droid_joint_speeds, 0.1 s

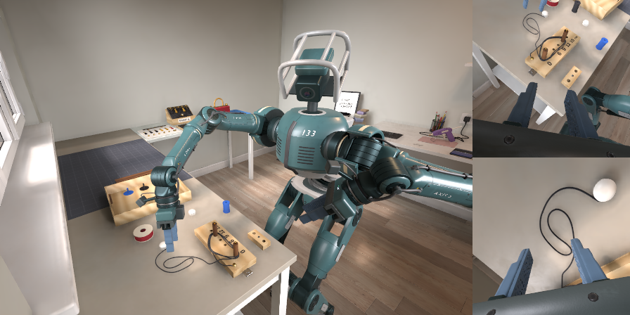R joints 107 3 -136 53 -39 57 -116, 617 -40 84, 11 21 -97, -53 -82 -24, 52. L joints 120 97 -104 133 119 -60 -27, 351 242 228, 35 -66 -66, -88 -48 1, 38. Torso joints 288. Base. Camera 789 539 604, -55 -74 -39, -80 60 -3

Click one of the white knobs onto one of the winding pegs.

[-0.21, -0.18, 0.06, -0.31, -0.23, 0.46, -0.07, 0.52, -0.02, 0.01, -0.03, 0.02, -0.03, 0.03, -0.01, 0.66, 0.015, 0.000, 0.000, 0.00]
